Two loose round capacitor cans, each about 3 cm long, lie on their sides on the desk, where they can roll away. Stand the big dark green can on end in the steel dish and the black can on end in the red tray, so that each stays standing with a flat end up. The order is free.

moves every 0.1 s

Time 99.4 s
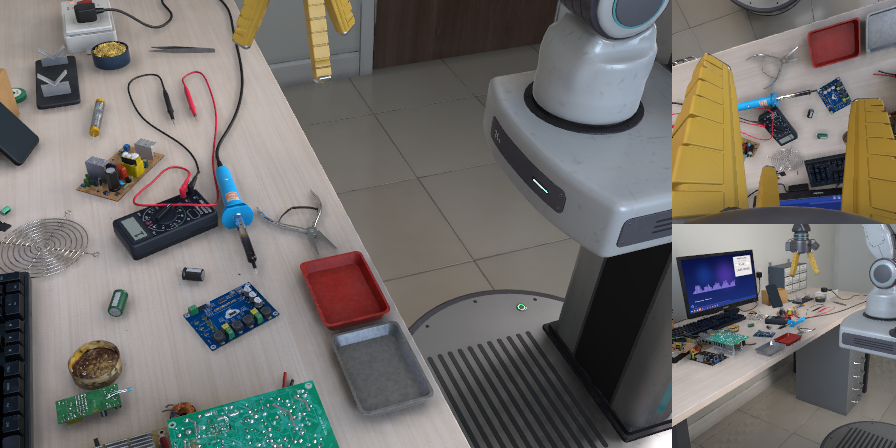C540 R494596440500600500530500405101e553508456

R500500501500500500460
R493507497500507500460
R483518492500518500460
R476526488500529500500
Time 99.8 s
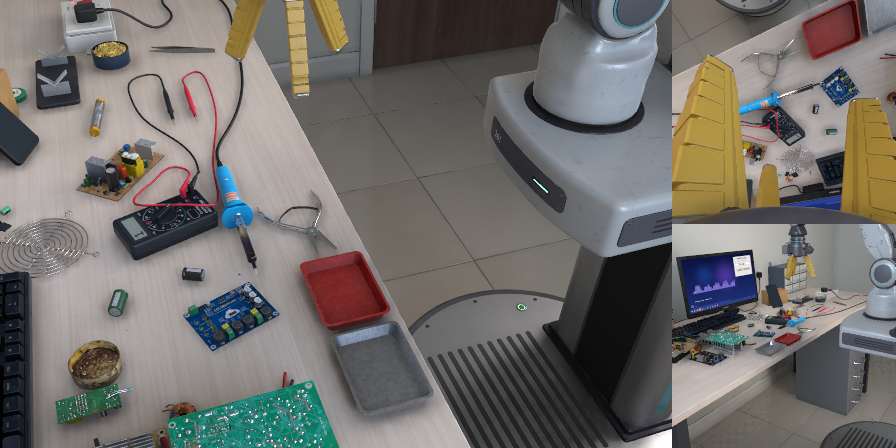C540 R490601437500600500512500401096e548510454

R473528487500536500460
R473527487500540500460
R474526487500541501460
R476525488500541501460
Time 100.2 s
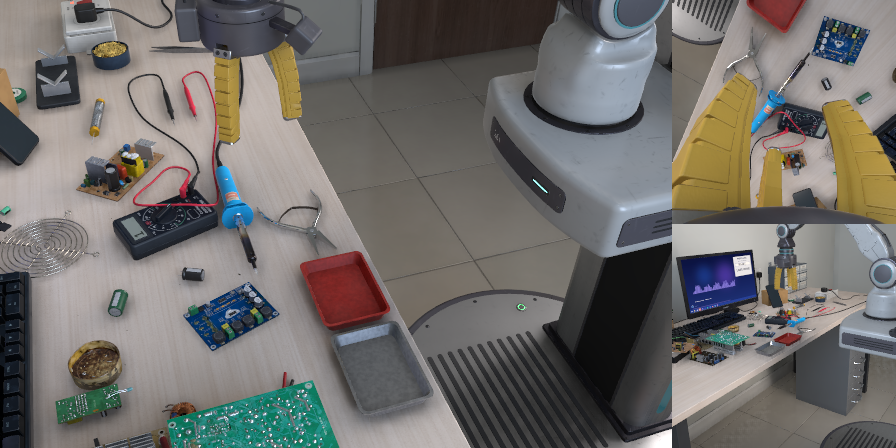C540 R478613431501600500454501411064e535519449

R477524489500541501466
R477524489500541501500
R477524488500541501500
R476527488500541501500
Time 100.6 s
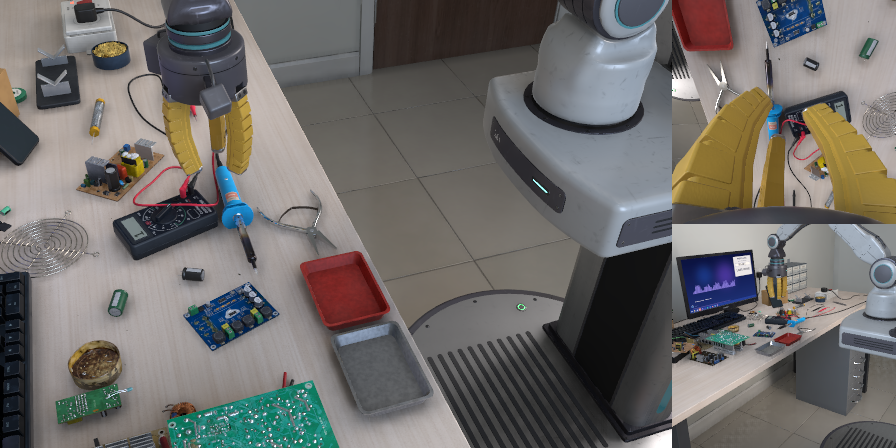C540 R468624426501600500411501455035e524530445

R476530488500541501500
R478531490500537501500
R482530492500531501500
R489521495500520501500
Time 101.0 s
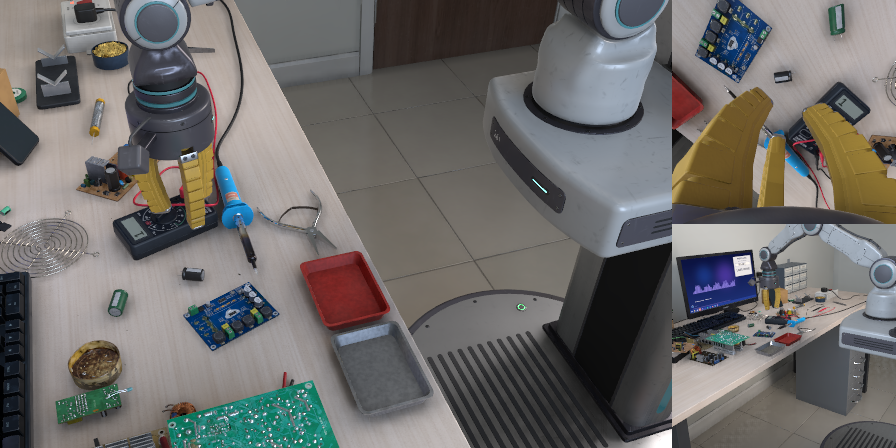C540 R459638422501600500400501505035e515544441

R496509498500508501500
hold
hold
R500499501
hold
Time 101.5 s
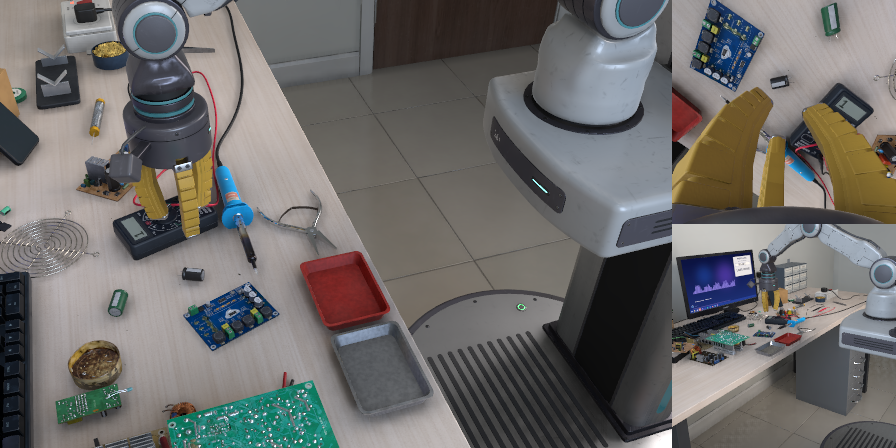C540 R459639421500600500400500508035e514546440

R498507499500501500500
R495519497500502500500
R494528496500502500500
R495530497500502500500
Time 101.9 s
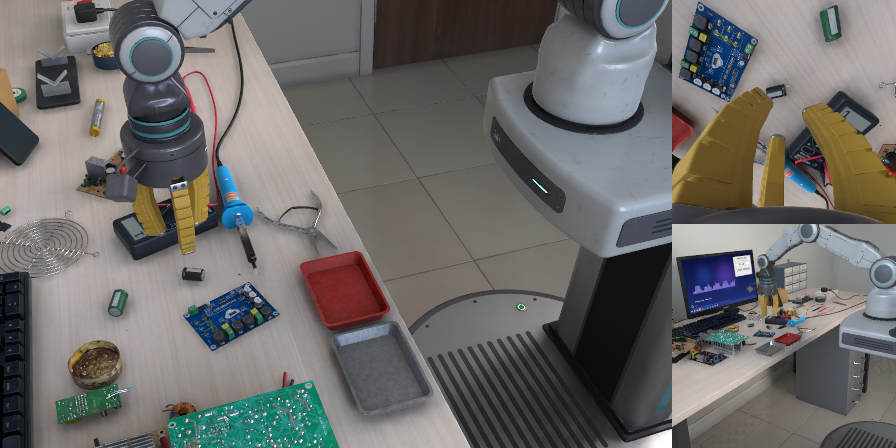C540 R457646420500600500401500511035e511552439

R497522498500502500500
R499509499
R500501500
hold
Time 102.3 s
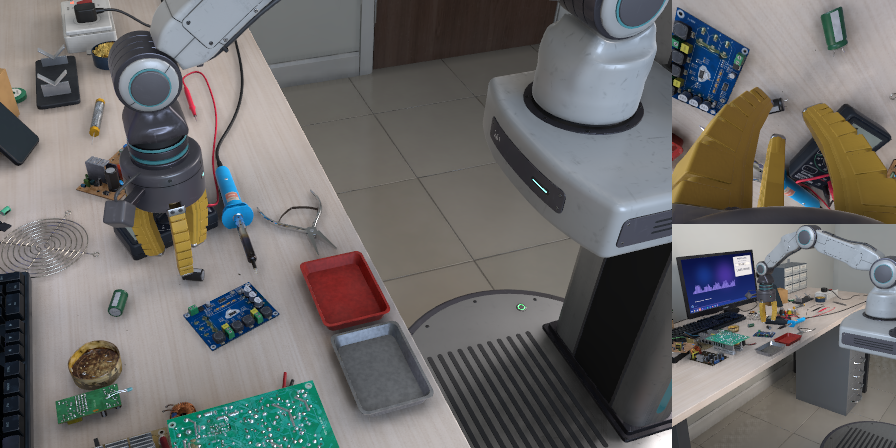C540 R456652419500600500401500512035e510556438

hold
hold
R500499501
R500499502
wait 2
R500501500
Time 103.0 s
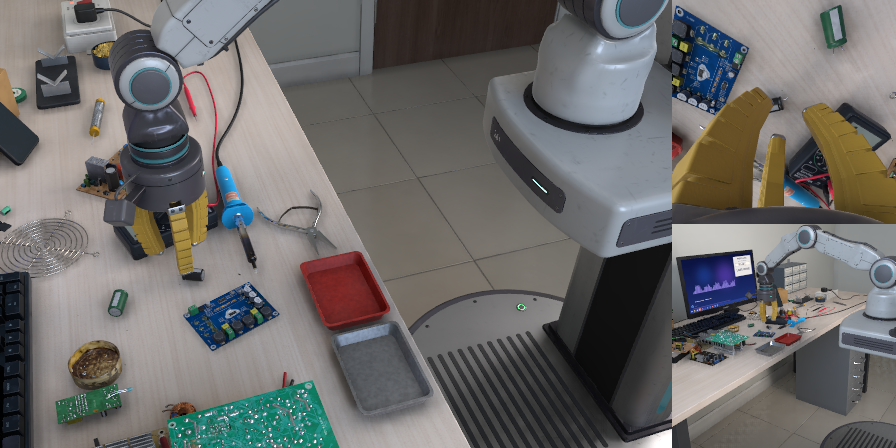C540 R456652420500600500401500512035e510556438

R498509500
R497518501
R497519501
R499515501
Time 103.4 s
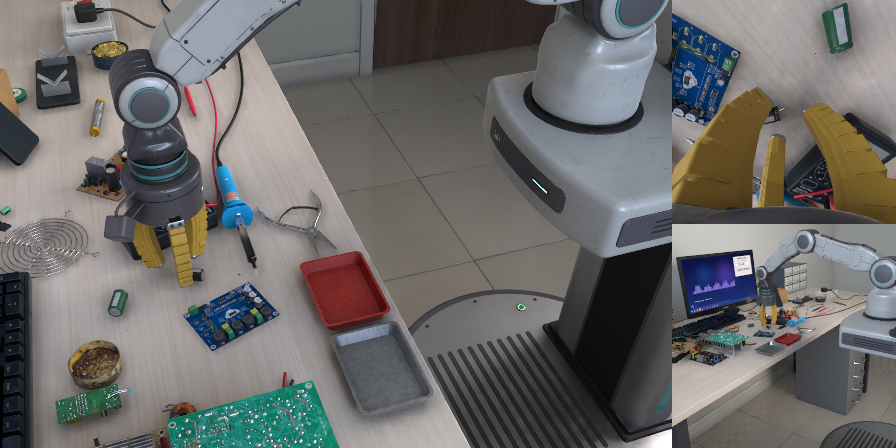C540 R455658420501600500401501512035e508561438

R500509500
R500505501500500501481
hold
R500500501500500500500
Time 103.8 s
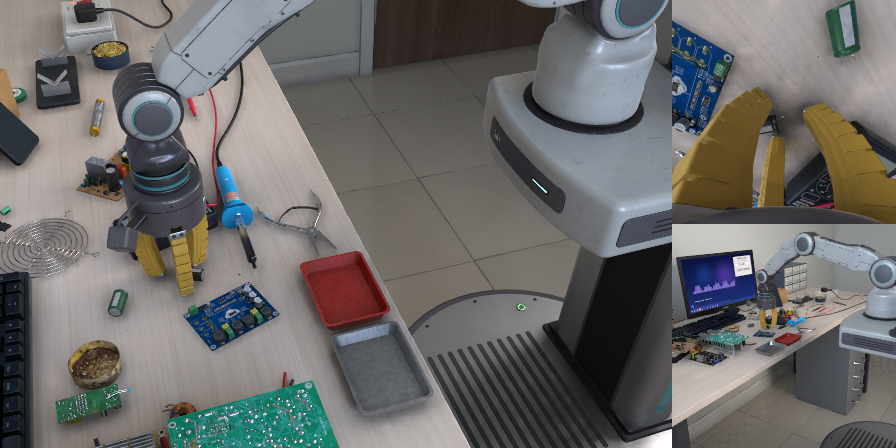C540 R455661420500600500401500512035e507563438

hold
hold
hold
hold
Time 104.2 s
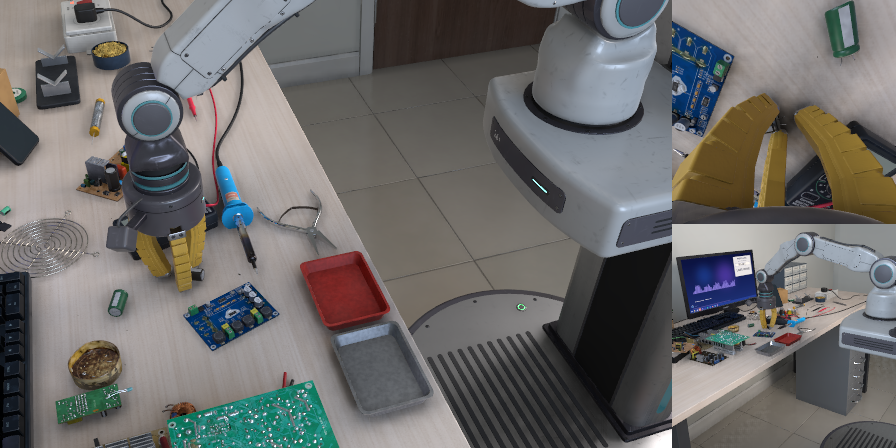C540 R455661420500600500401500512019e507563438

hold
R500497500
R500491500e500491500
R500482501e500482500
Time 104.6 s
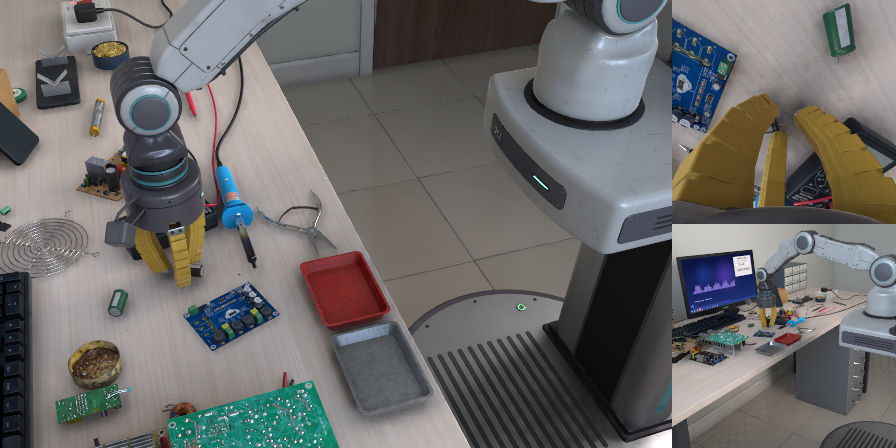C540 R455658419500600500401500512019e507562438

R501478501e500478500
R501481501e500480500
R500487500e500486500
hold
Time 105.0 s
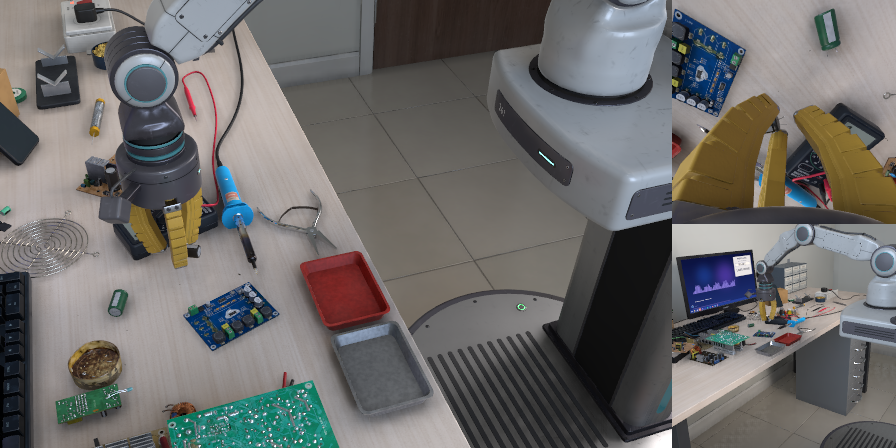C540 R455651420500600500401500512019e507553438

R500499501
hold
hold
hold
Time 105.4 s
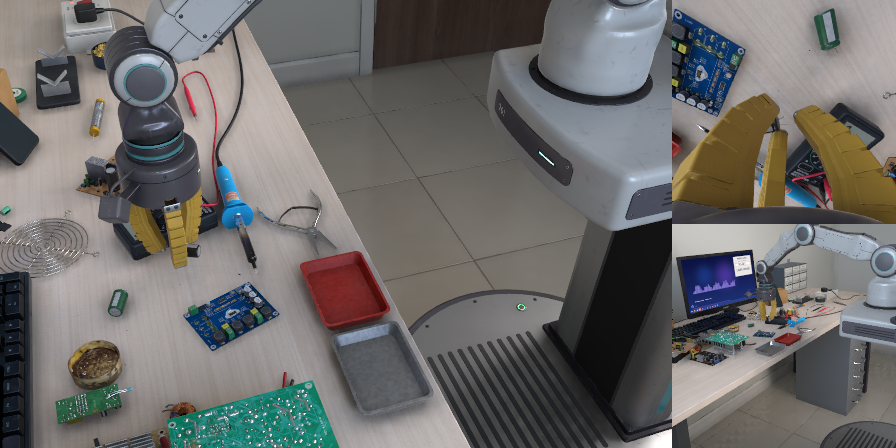C540 R455651420500600500401500512019e507553438

R509489498498497505500
R517478496496494510500
R522477495495492514500
R524486496495491516500
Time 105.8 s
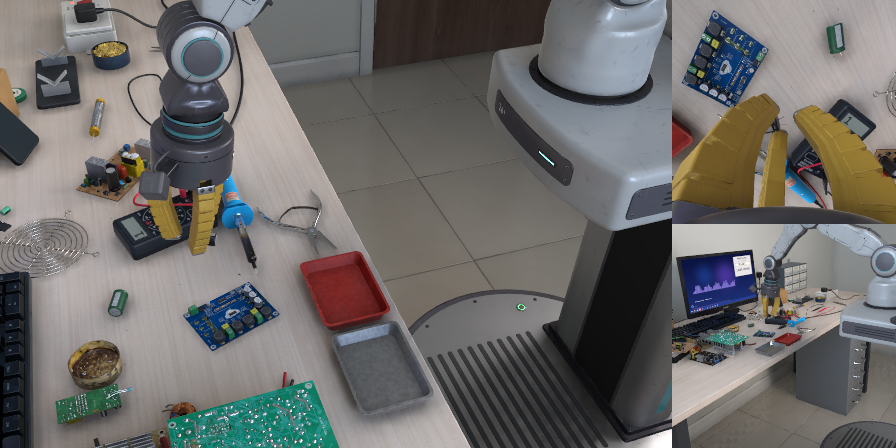C540 R462643418484598494401484503019e514538438

R525490495495490517500
R526492494495489519500
R527493494495488521500
R527495494495488522500
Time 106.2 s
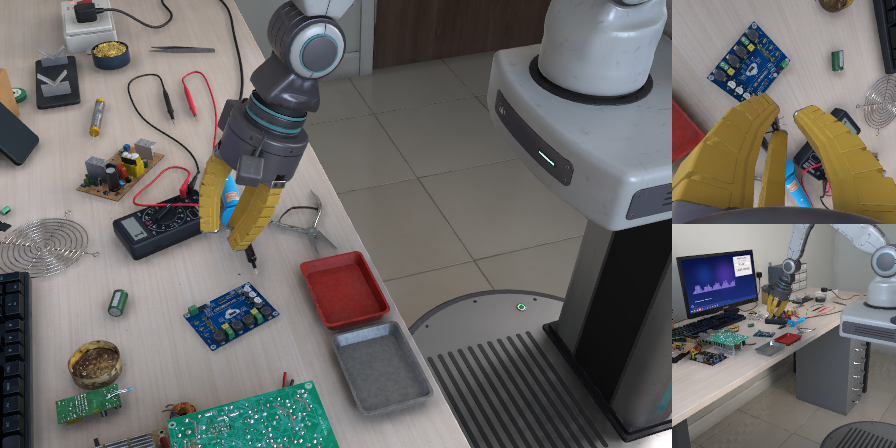C540 R473640415457589481411455489019e522525437

R526497493495488522500
R525499493495489522500
R525500493495490521500
R524501493495490521500
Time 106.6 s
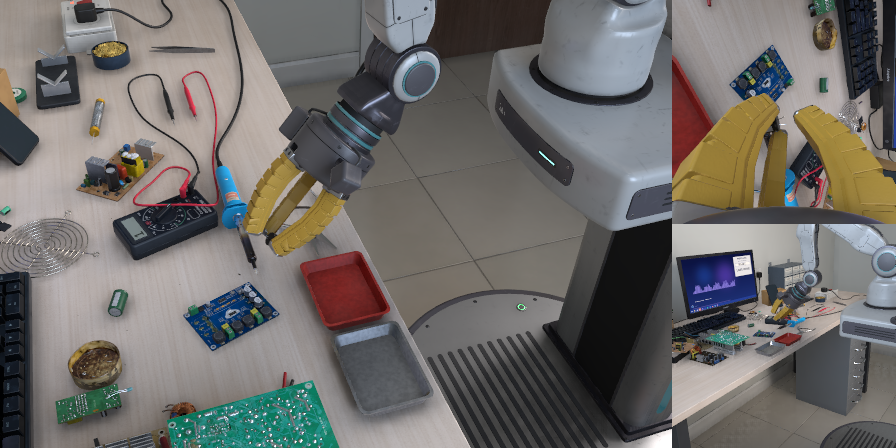C540 R485639412436569467433429480019e521529432

R524504491495490521500
R523507490495490521500
R524511492495491519500
R526517495496492515500
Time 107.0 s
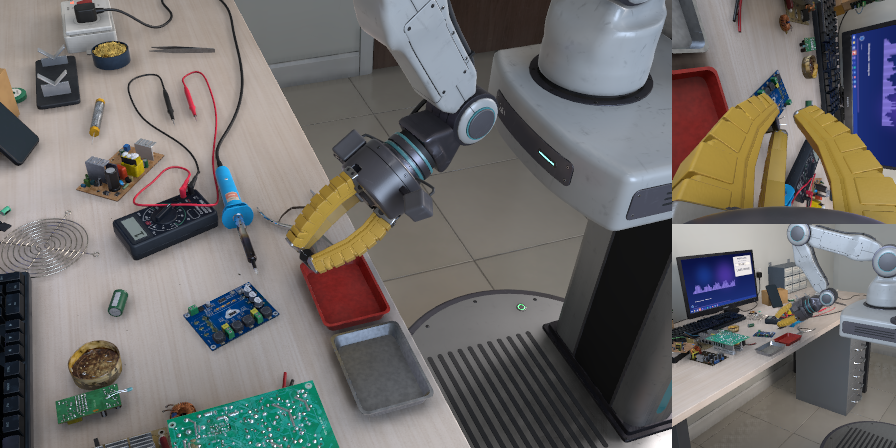C540 R496643409425547453459412477019e515552422

R522517498497495510500
R510509500498498505500
hold
hold
hold
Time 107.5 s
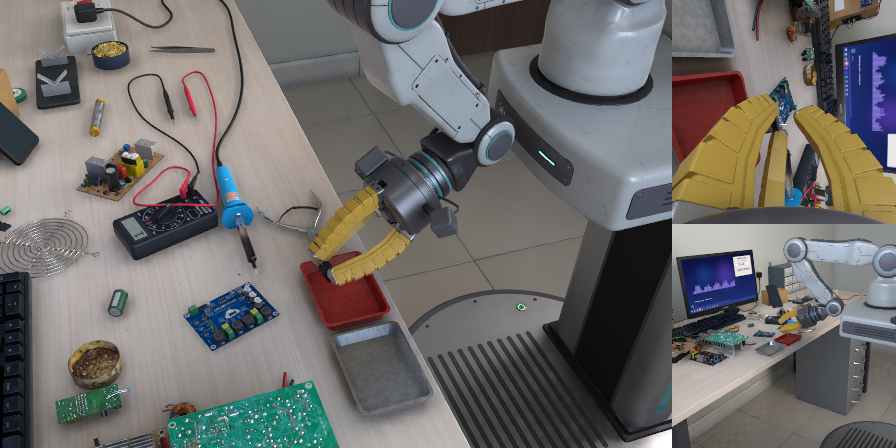C540 R500646408424541450466409478019e514567418

R500500500500500500500
hold
R500501500
hold
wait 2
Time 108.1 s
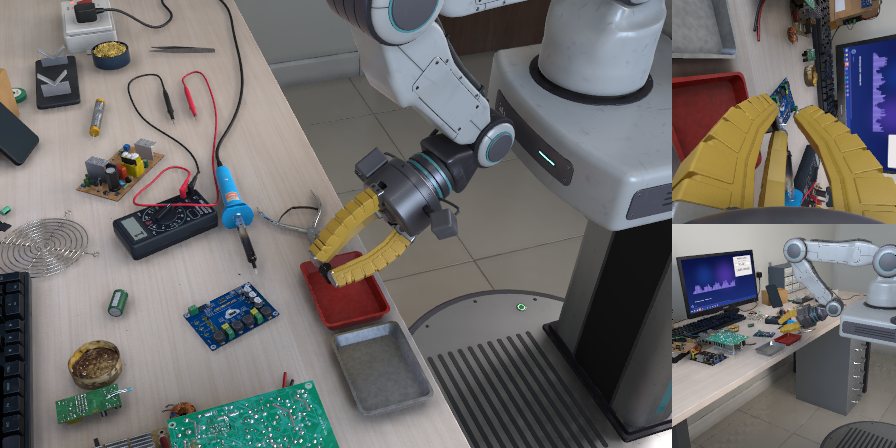C540 R500647408424541450466409478019e514568418

R505505495500498500500
R509510490500496500500
R507512492500497500500
R502511498
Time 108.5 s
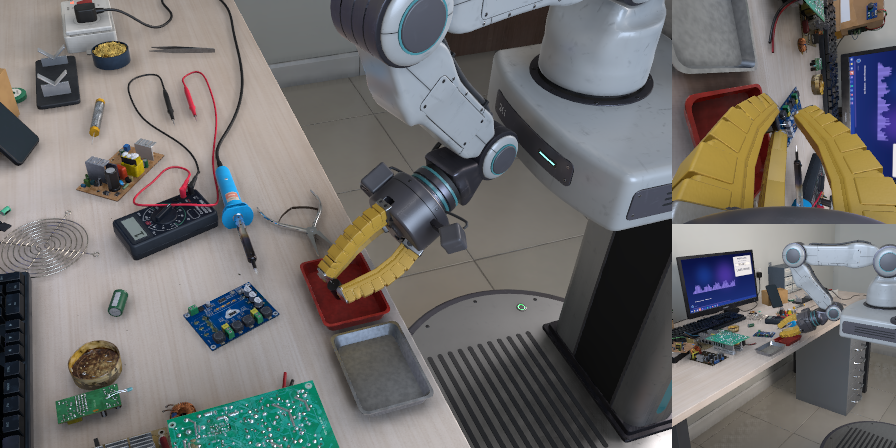C540 R502650405426541447467409476019e516572415

R500509500
R500508500
R500507500
R500506501
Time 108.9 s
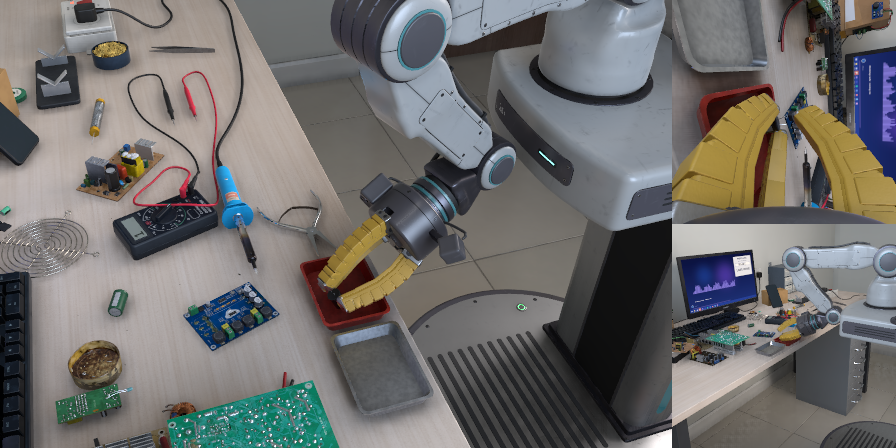C540 R502654405426541447467409476019e516575415

R501504502502500497500
R502502503505500493500
R502502503506500492507
R502502503505500493500
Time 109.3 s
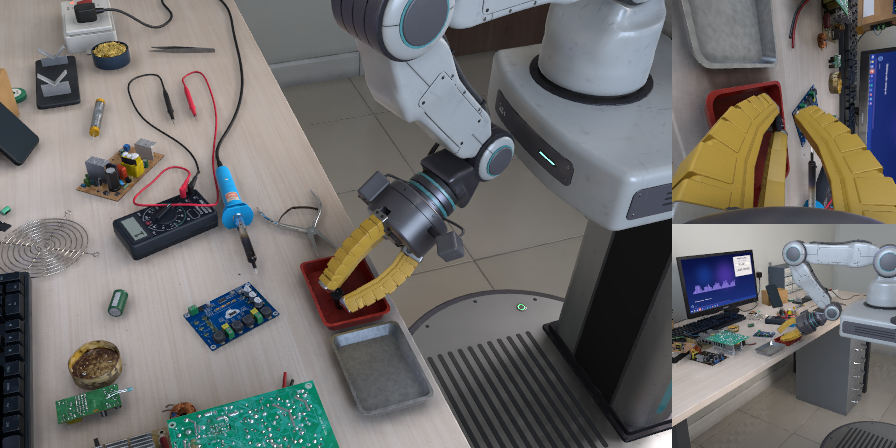C540 R503655406430550450459414470020e516570415

R502502502504500494500
R501502502503500496500
hold
R500500501500500499500
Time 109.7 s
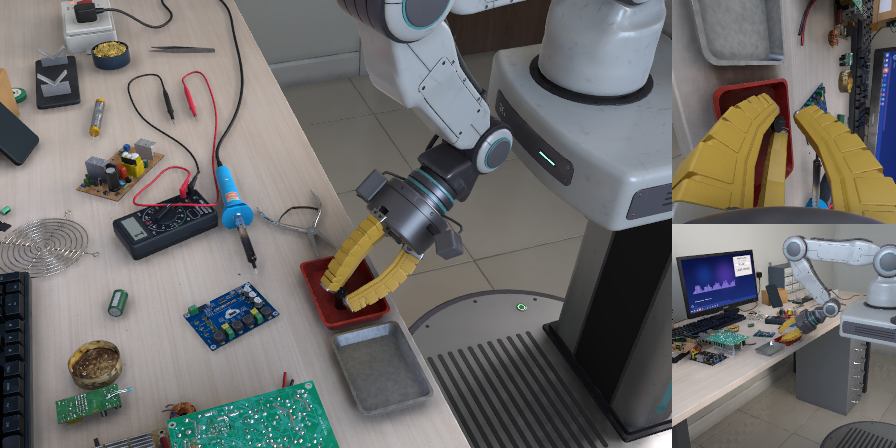C540 R504656406432556452455417467019e516566415

hold
hold
R499500500500500500510
R499500501500500500506
R500500501
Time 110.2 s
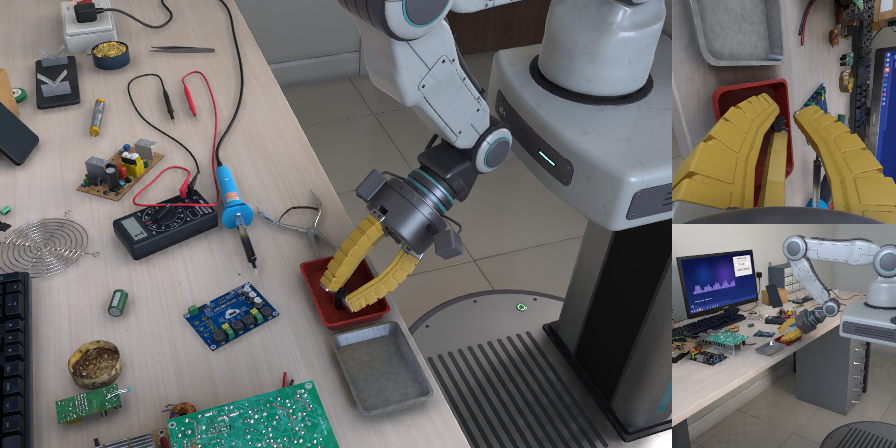C540 R504656406433556452455417467019e516565415

hold
hold
hold
R499498501
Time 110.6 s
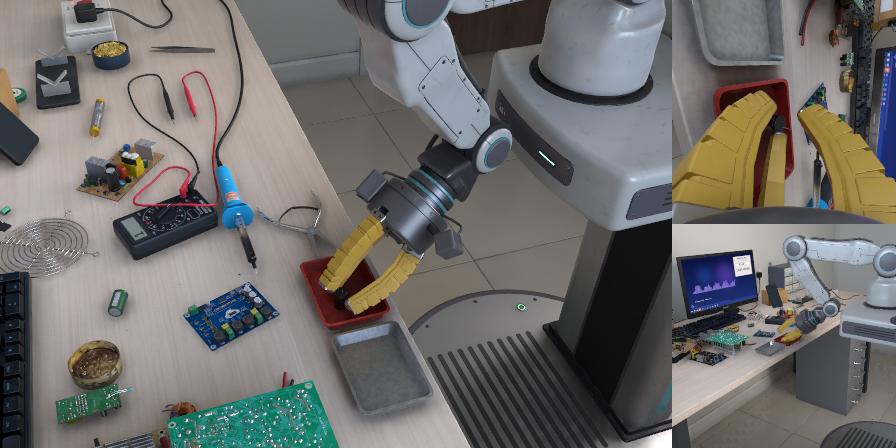C540 R504656406433556452455417467027e516565415

R499493501
R498487499
R492479494
R485473491502499501507
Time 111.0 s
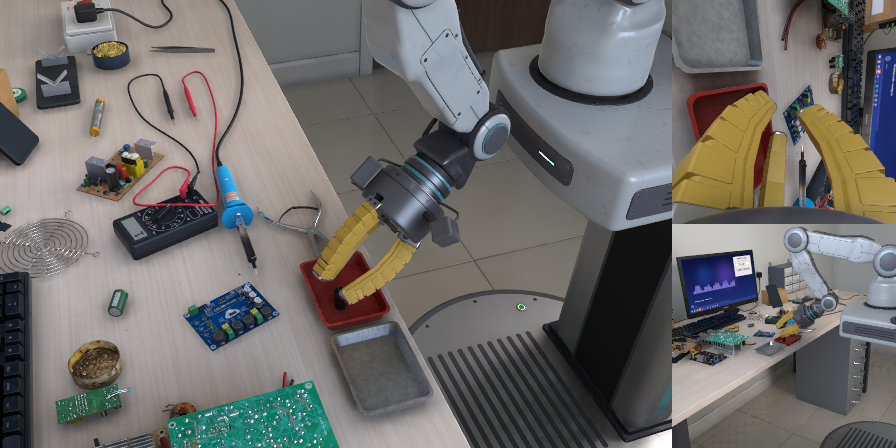C540 R501649404433556452455417467027e517558416

R483473495509494504500
R484477500518489507500
R482481503527482510500
R478484504533477512500
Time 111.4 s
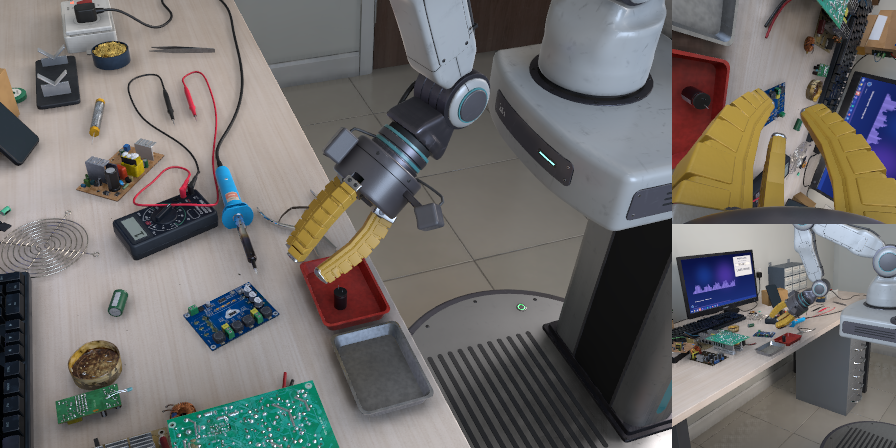C540 R494639404435562457475429434035e521538422

R477487504535473511500
R478490504535472510500
R479492504534470509500
R480493503533468509500
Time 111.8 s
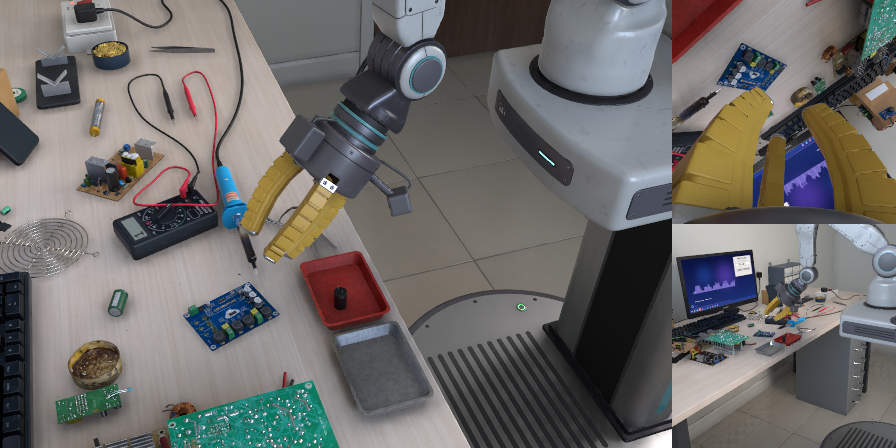C540 R484635405441573465520472406035e526525429

R480494504532467508500
R480495504531466506500
R481496504530465505500
R481497504528464505500
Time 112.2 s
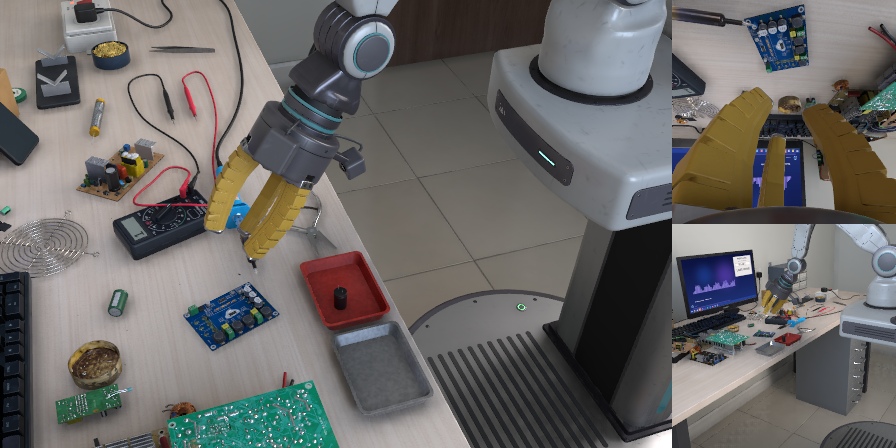C540 R476633406450582473566516427035e528521433

R481498504527463504500
R481498504526462503500
R481498504525461502500
R481499503524460501500
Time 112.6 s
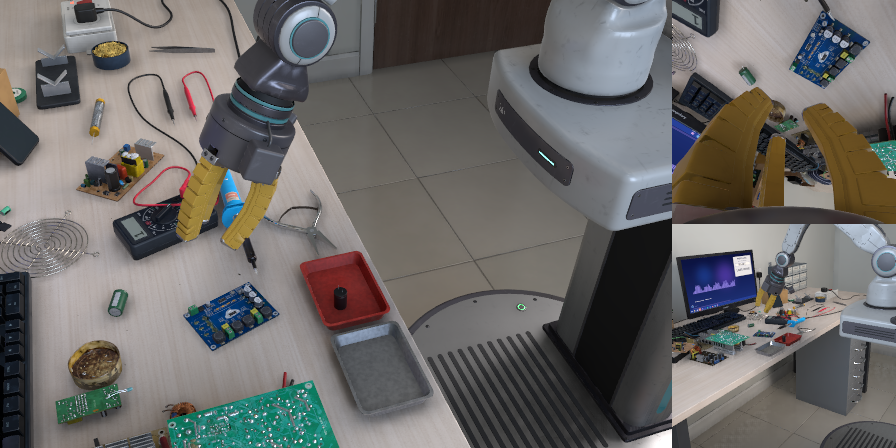C540 R467632407460590481591538486035e526522435

R480500503522459500500
R480500504521459500500
R480500504519458499500
R479501504518458498500
